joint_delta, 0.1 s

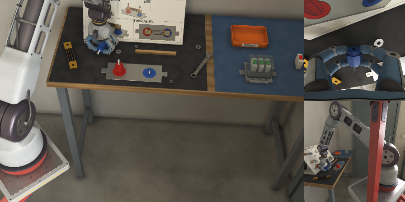R joints -29 45 99 -1 35 89, 770 280 867, 0 0 -100, 50 -86 1, 24, tips 18 -21 129, 18 19 129, -18 19 130, -18 -20 130. Torso joints 452. Base. Camera 115 -784 2095, 41 46 -78, 77 -63 3

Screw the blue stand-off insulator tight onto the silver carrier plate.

R501499507500494586485t500503498i500493497m500492497r500509496 B500500500
